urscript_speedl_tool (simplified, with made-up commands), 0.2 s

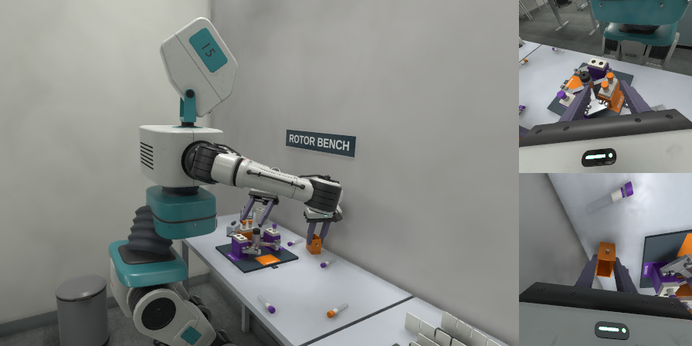R 232 488 1221, -8 91 40, -98 0 -21, 38. L -19 433 1265, -38 59 -71, -88 0 47, 72. Base. Camera 1232, 1 18 98, 100 -3 0

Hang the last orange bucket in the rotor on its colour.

right: speedl(in_tool([0.000, 0.001, -0.002, 0.00, 0.00, 0.00]), a=5)
right: rq_move(194)
left: speedl(in_tool([0.002, 0.001, -0.003, 0.00, 0.00, 0.00]), a=5)
left: rq_move(111)
set_base([0.000, 0.000, 0.00])
